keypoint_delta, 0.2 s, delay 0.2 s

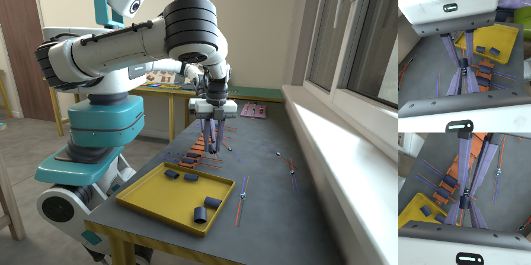R 56 307 697, -2 99 10, 99 0 17, 30. L 48 295 741, 11 72 -69, -99 0 -17, 16. Base. Camera 378, 1 34 94, 100 -3 0

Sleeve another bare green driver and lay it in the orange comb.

R500500500504500501495500499 L496512526 B500500500
